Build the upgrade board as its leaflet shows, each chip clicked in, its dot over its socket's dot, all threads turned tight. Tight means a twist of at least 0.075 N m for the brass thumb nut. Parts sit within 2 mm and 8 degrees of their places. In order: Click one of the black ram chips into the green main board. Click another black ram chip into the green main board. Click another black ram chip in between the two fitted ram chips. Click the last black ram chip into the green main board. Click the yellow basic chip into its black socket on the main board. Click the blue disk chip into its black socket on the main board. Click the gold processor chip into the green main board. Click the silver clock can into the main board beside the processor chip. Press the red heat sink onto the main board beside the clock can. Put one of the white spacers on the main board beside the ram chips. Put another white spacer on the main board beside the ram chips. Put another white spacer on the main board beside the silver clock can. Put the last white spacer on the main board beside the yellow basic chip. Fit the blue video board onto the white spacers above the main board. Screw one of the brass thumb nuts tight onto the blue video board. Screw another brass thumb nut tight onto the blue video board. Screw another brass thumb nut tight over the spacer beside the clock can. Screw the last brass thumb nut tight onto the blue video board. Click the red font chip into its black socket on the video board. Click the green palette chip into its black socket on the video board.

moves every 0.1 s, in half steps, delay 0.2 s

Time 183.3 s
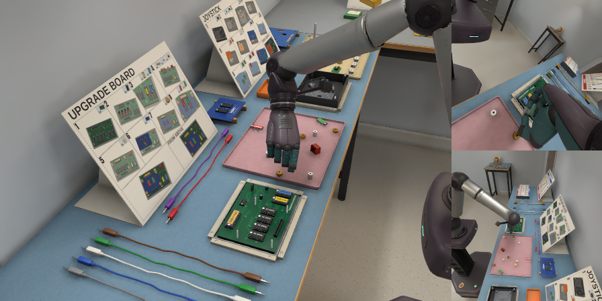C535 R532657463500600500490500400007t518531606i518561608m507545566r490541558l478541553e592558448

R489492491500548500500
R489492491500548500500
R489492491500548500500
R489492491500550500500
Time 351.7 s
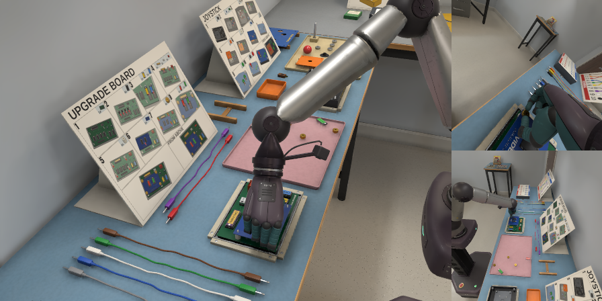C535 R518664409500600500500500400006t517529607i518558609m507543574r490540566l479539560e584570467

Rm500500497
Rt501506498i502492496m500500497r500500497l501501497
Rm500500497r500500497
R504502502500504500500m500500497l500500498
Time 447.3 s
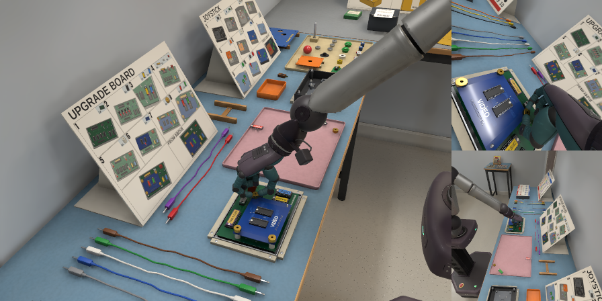C535 R511664444501600500400501502003t517533606i518559608m507544564r490541557l479540552e602552436

R506502500502556502500i502492497r500501499l500501500e493512386
R506500498502556500500
R504500498502556500500
R504498500502556502500e493530388
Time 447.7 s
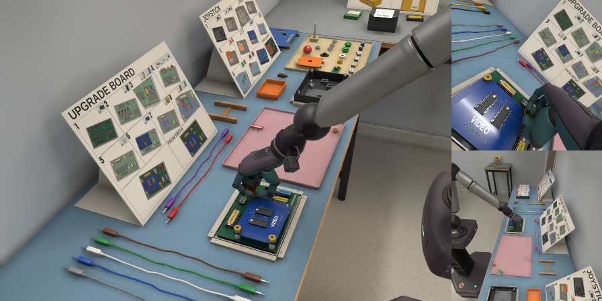C535 R512664444501600500407501536003t517534605i519559608m507545563r490542556l478541551e601553420

R504500500502570502500
R504500500502592502500
R504498498502614502500
R504496496502632502500e456620342
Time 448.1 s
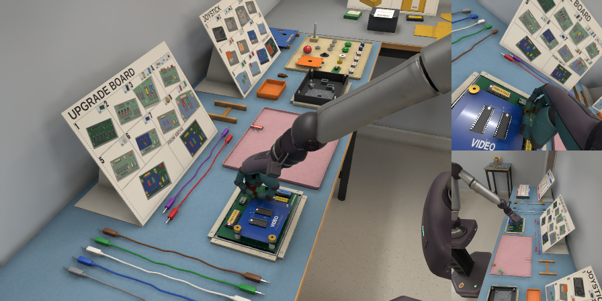C535 R512664444501600499428501570003t517534606i520558608m507545563r490542556l478542551e599559400

R502496496502634502500t501503499i500495498
R502496496502622502500t500501500i500499500
R502498496502584502500t500498499i500502500
R502500498502526500500t500496499i500504499
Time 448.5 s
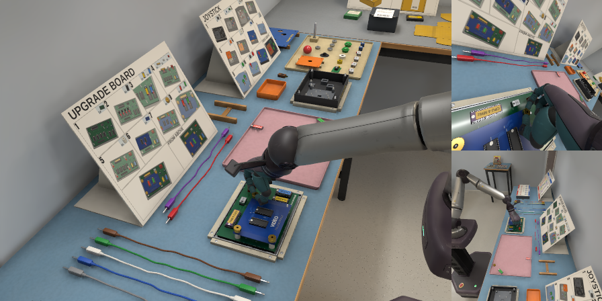C535 R513664443500600500490500599004t517533606i519559609m507545563r490542556l478542551e592577379

R500500502500464500500t500495500i500504499
R500498504500412500500t500496500
R502496504500380500500t500499500i499503500m500499504r500499502l500499502
R502498502498368500500t501500500m500499506r500498506l500499503
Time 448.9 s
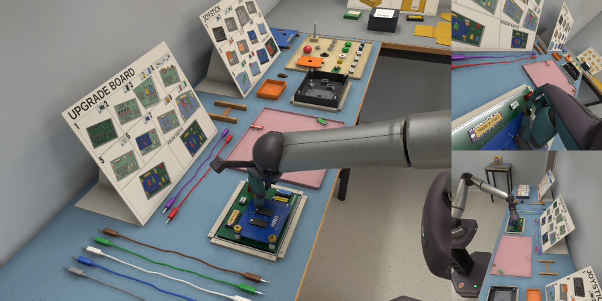C535 R512664444501600500472500596011t517528606i519563608m507545563r490542556l478542551e592576379

R502500502498370500500l501497504
R500498500500392502500i499501500m500500506l501499505
R498494500500416504500m500500506r500500502l500500503e523440637
R498494498500434504500r500500502l500500503
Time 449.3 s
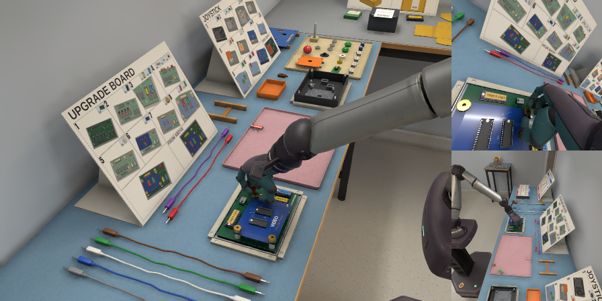C535 R512665444502600500418502557011t518529606i518565608m507543570r490540562l479539556e599558402

R500494500498442504500r500500502
R502496502498446502500r500500502l500500502e511476614
R502494502500446502500r500500502
R500496500500446502500l500500501
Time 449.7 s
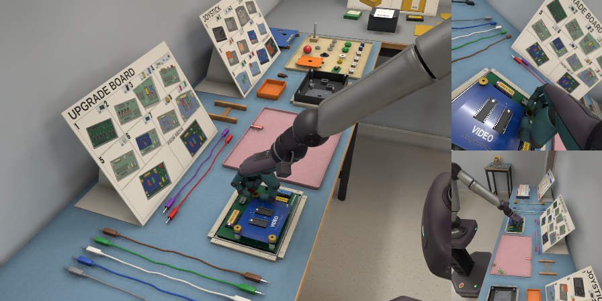C535 R512665444501600500405501531011t518529606i518565608m507543574r490540564l478539558e601553421

R500496500500446502500e508496604
R500494502498448502500
R500494502498448500500e503506582
R500496500498444500500
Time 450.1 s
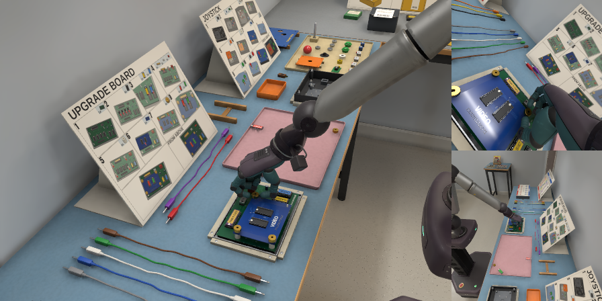C535 R512664444501600501400501502011t518529606i518565608m507543574r490540566l478539559e602552437

R500498500500424500500e491518585
R500498498498402502500i500499500
R500496498498380502500t500505500i501495500
R500496500496366502500
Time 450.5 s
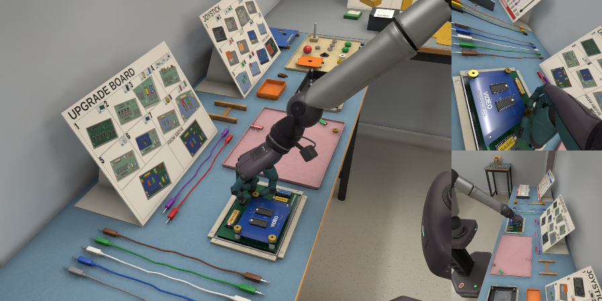C535 R511664443501600501410502457011t518529606i518565608m507543574r490540566l478539559e601554451

R500496500498356502500i501495500
R502498500498352500500t499498500i500495500e418574569
R502500500500364500500i500495500
R504502500500384498500i500495500
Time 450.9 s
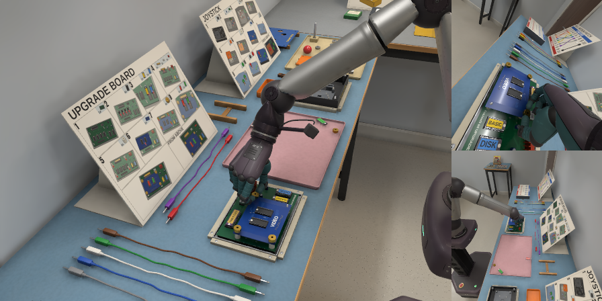C535 R511664443499600500467500406006t518530606i518559608m507544574r490540566l478539559e593563466

R504502502500418498500t500502500i500499499
Rt501505498i501497497m500500498r500500498l501500498
Rt501507497i501494496m500500497r500500497
Rl501501497
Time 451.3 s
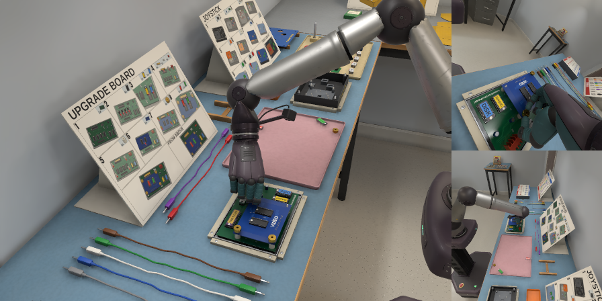C535 R511664443500600500510500400005t517531606i518559608m507544574r490540565l478539559e583572470

Rt500505498i501492496m500500497r500500497
Rm500500497r500500497l501500498
R502500502500506500500m500500497l500500498
R502500502500528500500m500500497r500500497l500500498
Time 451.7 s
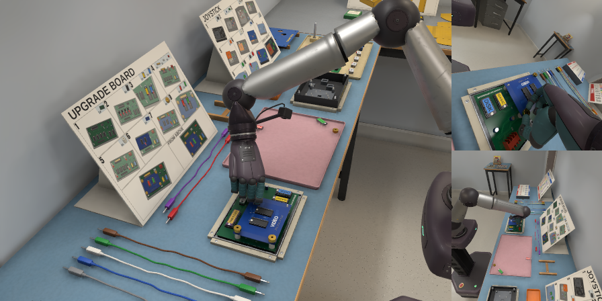C535 R511664443500600500512500401003t518533606i518559608m507544570r490540562l479540556e582572470

R502500502502556500500
R504500504502594500500m500500497r500501497l500501498
R504500504502622500500
R504500504500640500500m500500497l500501498
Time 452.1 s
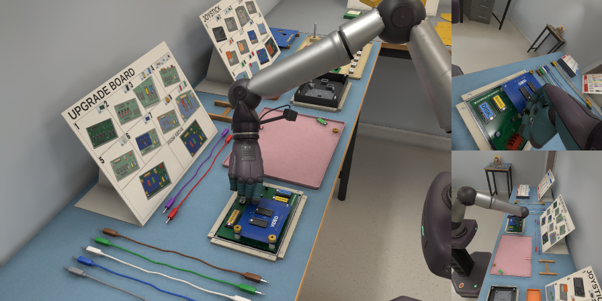C535 R511664443501600500487500401003t518533606i518559608m507544566r490540559l479540554e587568469

R504500504500644502500
R506500504500638502500m500501498r499501499l500501498
R506500504502630502500
R506502502502612500500
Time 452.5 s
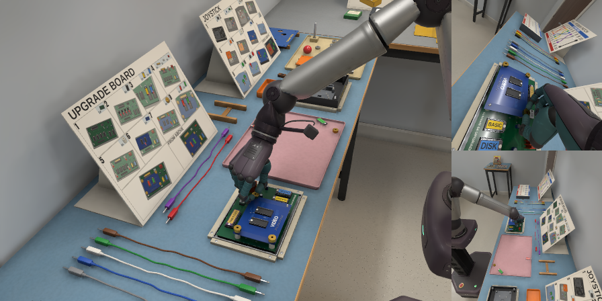C535 R511664444501600500417501445003t517533606i518559608m507544563r490541557l478542551e599557459

R506500502500590502500r500501499
R506500500500570502500
R506500500500558502500
R506500500500554500500e498496406
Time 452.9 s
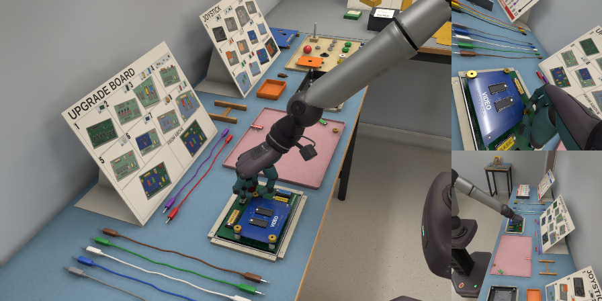C535 R511664444500600500400500492003t518533606i518559608m507545563r490542556l478542551e602552444

R506502500500554500500e496500400
R506502498502554500500
R504502498502556500500e491512384
R504500498502556500500
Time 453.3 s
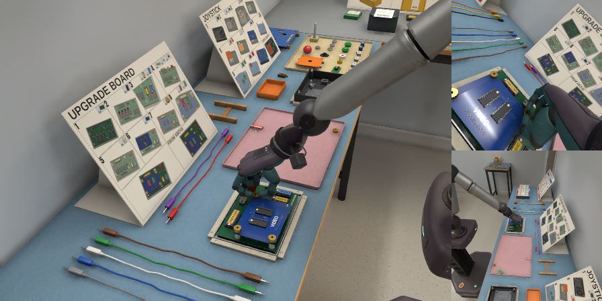C535 R512664444500600500402500522003t518533606i518559608m507545563r490542556l478542551e602552429

R504500498502556500500
R504500498502556500500e491530388
R504502500502570500500
R504500500502594500500
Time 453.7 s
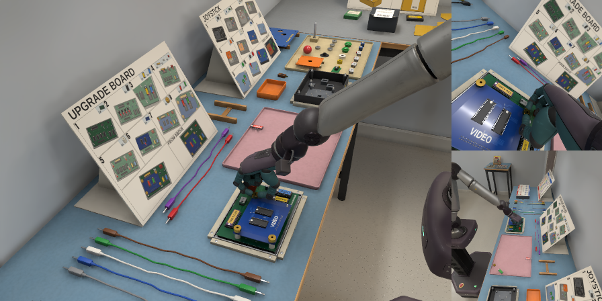C535 R512664444500600500412500547003t517533606i518559608m507545563r490542556l478542551e601555410

R504500498502616500500
R504498496502634500500e455618349
R504498496502632502500t500502499i501495498
R502498496502618502500t500501500i500499500
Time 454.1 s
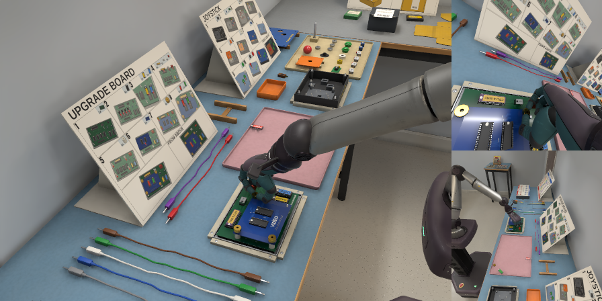C535 R513664444501600499460501592003t518533606i518559608m507545563r490542556l478542551e596568386

R502498496502578500500t500498500i500502500
R502498498502520500500t500495501i499504499
R500500502500458498500t501495499i500504499
R502498504500406498500
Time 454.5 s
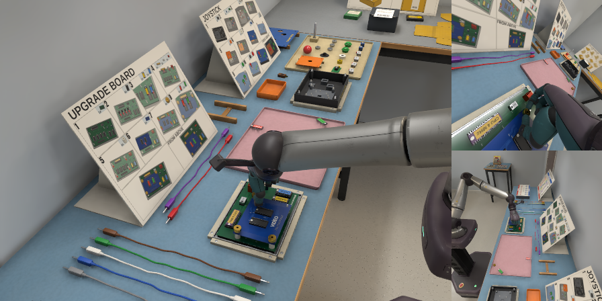C535 R512664443500600500497500600008t517530607i518562607m507545563r490542556l478542551e589580378

R502498504500378500500t500500499i499502500m500499504r500500503l500499503
R502500502500368500500t500501501m500498507r500499504
R500500500500372500500i500501501m500499509r500498508l501498506
R500498498500394502500l500499504
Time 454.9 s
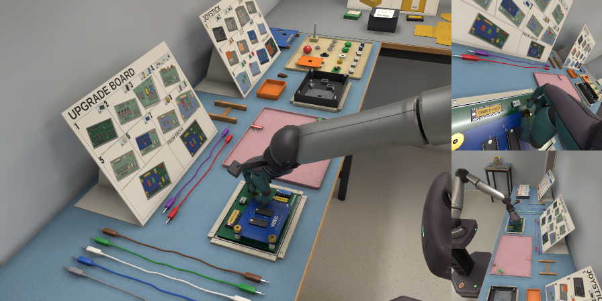C535 R512664444501600500445501584010t518529606i518564607m507543566r490542558l478541553e597566389

R500494498500416504500m500501504l500500503e521442637
R500494498500434504500m499500503r500500502l500500502
R500496500498442502500r500500502e511472610
R500496502498446500500
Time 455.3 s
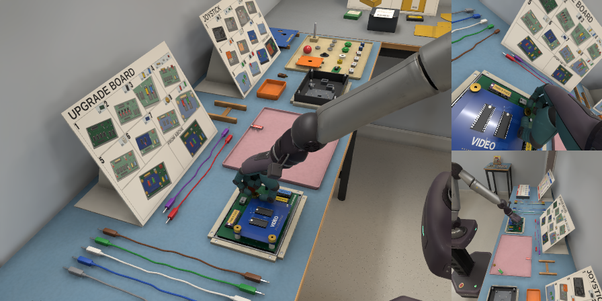C535 R512665444501600501409501541010t518529607i518565608m506543574r490540565l478540558e601554412

R500496502498446500500l500500501
R500494502500448502500
R500494500500448502500e509496606
R500494500500448502500l501499501e508502594
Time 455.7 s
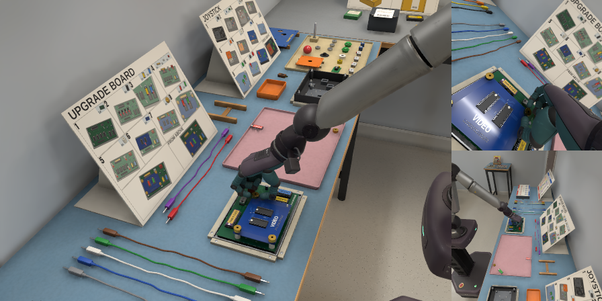C535 R512665444501600500401501516010t518529607i518565608m506543574r490540566l478540559e602552430

R502496500498446502500e503506584
R502498500498442500500
R500498500498424500500
R498496500498404502500t500501500i500498500
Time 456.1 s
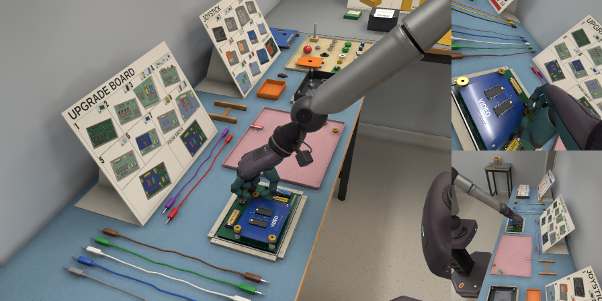C535 R512664444501600500402501482010t518529607i518565608m506543574r490540566l479539560e602552444

R498496500498382502500t499505500i500495500
R500496500498366502500i500495500e452556597
R500496500498358502500t500504500i501494500
R502498500498354500500t500499499i501494499
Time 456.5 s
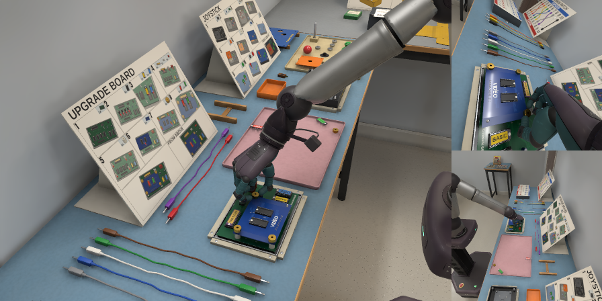C535 R511664443500600501432501426005t517531607i518561608m506543574r490540566l479539560e599558460

R502500500500364498500t500498499i501494500
R504502500500384498500t500500499i500499499
R504502502500434498500t500504498i500497497m500501499r500500499l500500499
R506502504500494498500t501507497i501495496m501500497r500500497l500500497
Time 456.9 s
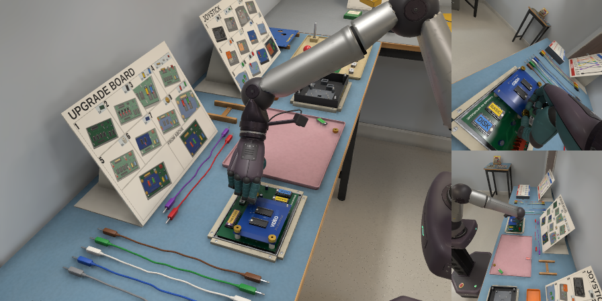C535 R511664443500600500492500400006t518530607i519558609m506543574r490540566l479539560e587569470

R504500504500556500500i501494496l501500497
R504500504502602500500t500503498i501494497m500500497r500500497
R504500504500630500500t500504499m500500497r500500497l501501497
R506500504500644500500t501504498i502493496m500500497
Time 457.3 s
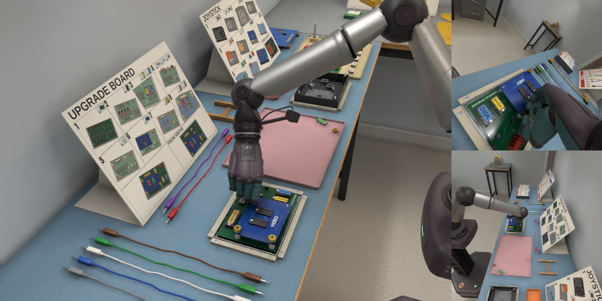C535 R511664443500600500471501404003t517533606i518559608m506543571r490540563l479539556e589568469

R506500504500646500500t501505498m500500497r500500497
R506500504502642500500m500500497r500500497l500500498
R508502503502628500500m500500497l500500498
R508500501502604502500i500493497m500500497r500501497l500500498
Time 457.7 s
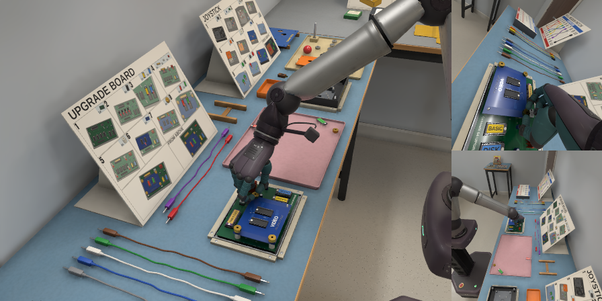C535 R511664444501600500417501445003t517533606i519558607m506543567r490540560l479540554e600557458

R506500502500580502500
R506500500500566502500t502505497m500501498l500501499
R506500500500558502500
R506500500502556502500m500501498r499501499l500501499e496496400
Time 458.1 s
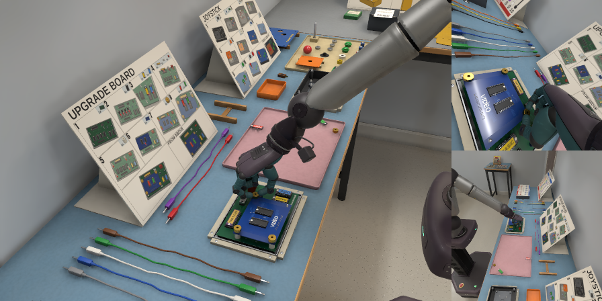C535 R511664444501600500400501492003t517533606i518559607m506544564r490541557l479540552e602552442

R506500500502556502500
R506500500500556502500
R504500500500556502500t501504498r500502499l500501500e493516384
R504500500500556500500
